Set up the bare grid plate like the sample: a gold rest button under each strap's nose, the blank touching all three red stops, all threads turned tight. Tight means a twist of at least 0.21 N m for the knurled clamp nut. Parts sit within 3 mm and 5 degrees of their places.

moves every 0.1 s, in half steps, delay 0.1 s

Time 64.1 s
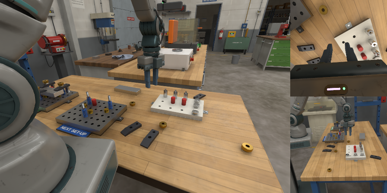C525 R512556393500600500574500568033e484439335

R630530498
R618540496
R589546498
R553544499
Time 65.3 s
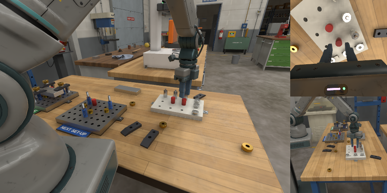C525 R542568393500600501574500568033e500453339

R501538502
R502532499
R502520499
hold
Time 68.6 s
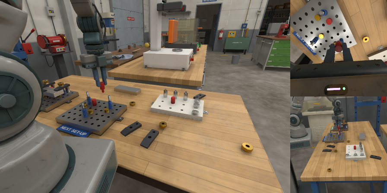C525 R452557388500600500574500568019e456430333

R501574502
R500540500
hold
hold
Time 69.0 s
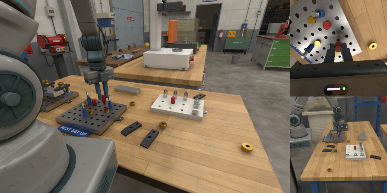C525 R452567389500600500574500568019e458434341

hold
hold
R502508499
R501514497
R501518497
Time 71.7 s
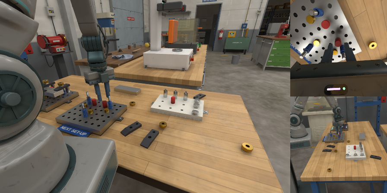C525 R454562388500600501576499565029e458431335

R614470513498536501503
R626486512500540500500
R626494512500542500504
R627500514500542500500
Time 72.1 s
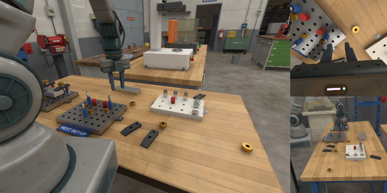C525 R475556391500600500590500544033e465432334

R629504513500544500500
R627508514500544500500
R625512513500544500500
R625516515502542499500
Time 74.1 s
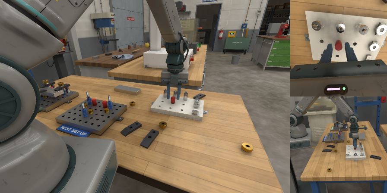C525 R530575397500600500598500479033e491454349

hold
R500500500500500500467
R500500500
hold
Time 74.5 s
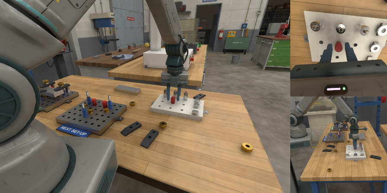C525 R530575397500600500598500479019e491454349

hold
R500498500
R500484500
R500464500
R497440499
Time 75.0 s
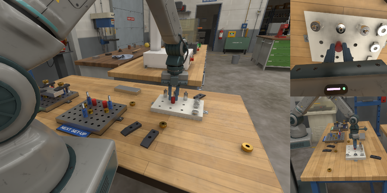C525 R530573397500600500598500479019e490452348

R493426498
R467422497
R435426499
R408440499500502500500
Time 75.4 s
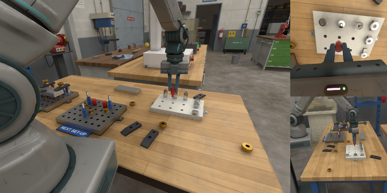C525 R526559397500600500598500479019e483443342

R396456496
R392468496501502502500
R390474497501502502500
R389478495
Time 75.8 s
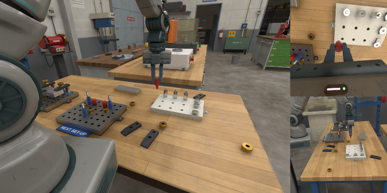C525 R506551396500600500597500478019e470435336

R389482495498502501500
R387484496498504501500
R388486497
R387488496500502500500
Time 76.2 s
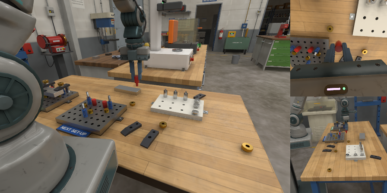C525 R484547395500600500597500475019e460430332

R387490496501502502500
R385492496
R386494498500502500500
R387498496500502500500
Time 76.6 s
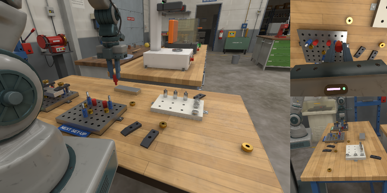C525 R461545394500600500597500474019e451428329

R385500496
R387502496501502502500
R388506497500504500500
R392518496
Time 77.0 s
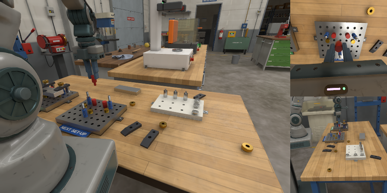C525 R438545393500600500596500473019e444427328

R402534496
R437564498501502502500
R475590501
R500590500
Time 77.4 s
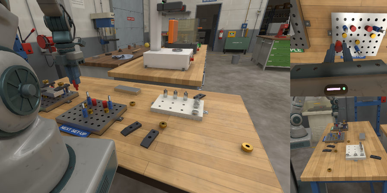C525 R422555392501600500596499471019e438432337

R503570501
R502538499500502500500
hold
hold
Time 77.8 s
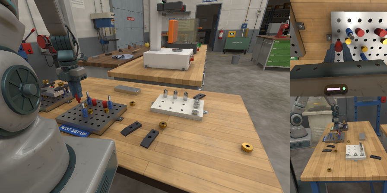C525 R422567393500600500595500470019e437436344

hold
hold
R499508498
R497514499
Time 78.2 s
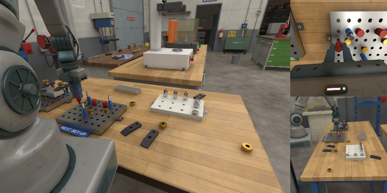C525 R422567393500600500595500470019e437436344

R497518499
R500516500
R502514499
R500510500
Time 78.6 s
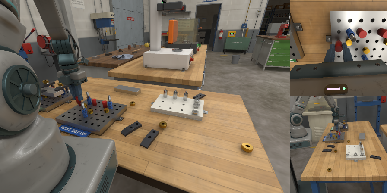C525 R422570392500600500595500470019e436438346

R500506500
hold
hold
hold
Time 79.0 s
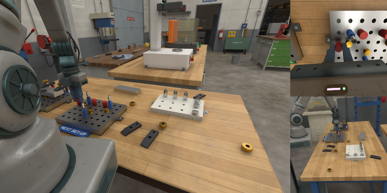C525 R422572392500600500595500470019e436438347

R500504500
R500510500
R500514500
R500512500500500500510
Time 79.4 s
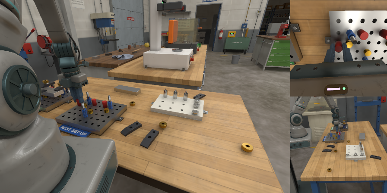C525 R422573392500600500595500470019e436439348

hold
R500502500
hold
R500498500
R500482500
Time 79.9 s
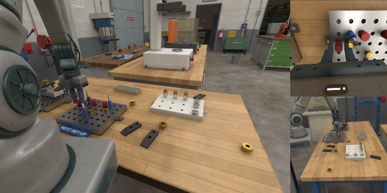C525 R422574392500600500595500470029e435440349

R502460499
R504430500
R516412503
R551418511
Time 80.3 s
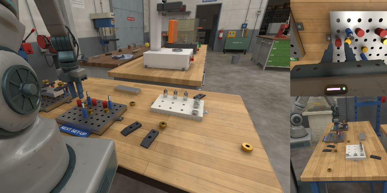C525 R423562393500600500595500470029e438434340

R592438517500500500503
R618462524
R625474526
R625484526
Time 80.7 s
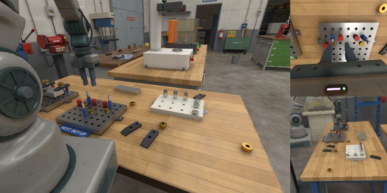C525 R444553397500600500595500470032e447431335

R627488525
R627494525
R627498525
R627502525
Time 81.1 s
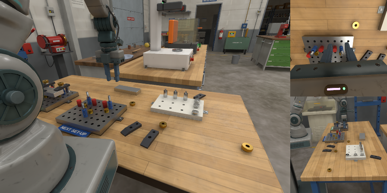C525 R469551402500600500595500470032e457433338

R627504525e562526522
R627508525
R627510525
R624516524
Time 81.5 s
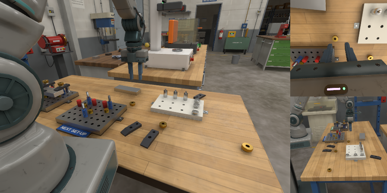C525 R494552407500600500595500470032e469439343

R622522524
R617532522
R608538521
R577542516
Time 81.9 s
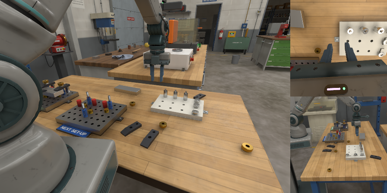C525 R517558412499600500595500470032e482449349

R547540510
R517526504
R506510500499498498500
R500500500
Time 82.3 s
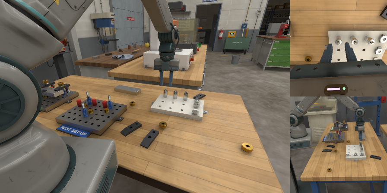C525 R524564413500600500595500470032e486454352

hold
hold
R500520500
R498540501
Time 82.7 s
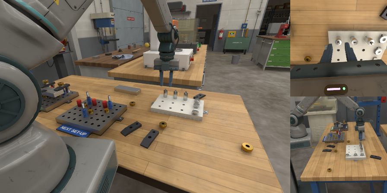C525 R524565414500600500596500471032e486454352

R498554501
R501550502
R500544500
R501534502
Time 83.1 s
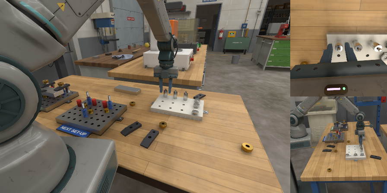C525 R523575414500600500596500471032e488459356

R500520500
hold
hold
R500500500500500500468
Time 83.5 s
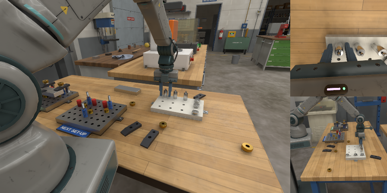C525 R523577414500600500596500471032e489461357

hold
hold
hold
R500496500
R500484500
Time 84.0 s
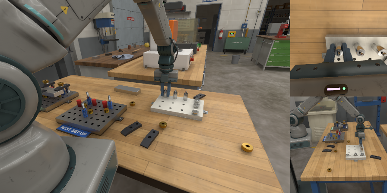C525 R523577414500600500596500471019e489461357

R500466500
R499444498
R491430499
R457436495
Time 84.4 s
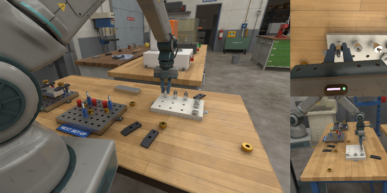C525 R523570414500600500596500471019e487455354

R420452492
R393472489
R389482488
R389490488
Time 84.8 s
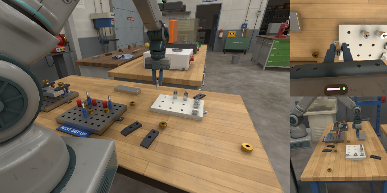C525 R507561412501600500596499471019e476446350

R389492488
R389494488
R389496488501500502500
R389498488
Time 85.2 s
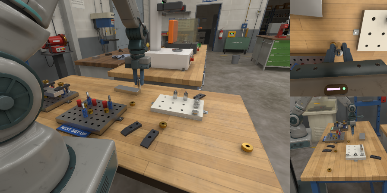C525 R485560409501600500596499471019e465440347

R388500487
R387502489
R387504489
R389508488
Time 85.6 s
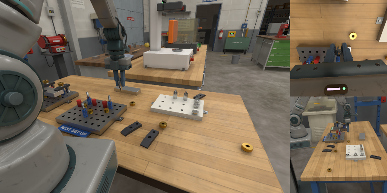C525 R463560407500600500596500471019e454437346

R391512488
R393518489
R400526491
R433534491
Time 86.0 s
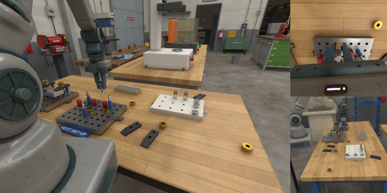C525 R442563404500600500596500471019e444438347

R466538496
R493526498
R498512501
hold
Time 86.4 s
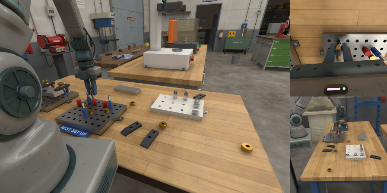C525 R435569404500600500596500471019e442440350

hold
hold
R502506499
R502514499
R502518499
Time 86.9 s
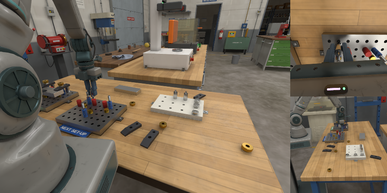C525 R435570404500600500596500471019e442441351

R500516500
R500512500
R500510500
hold
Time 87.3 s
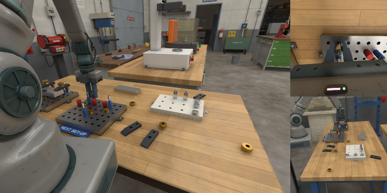C525 R435573404500600500596500471019e442443353

R500502500
hold
hold
R500506500
R500512500
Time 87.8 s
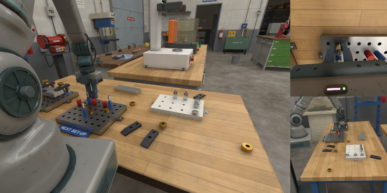C525 R435574404500600500596500471019e441443353

R500514500
R500510500500502500510
R502506499
R502502499500500500500
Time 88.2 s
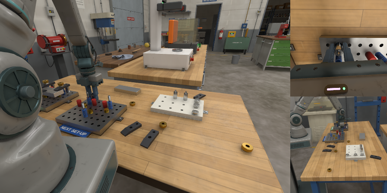C525 R435576404500600500595500470029e441444355

hold
R500496500
R500480500
R500460500
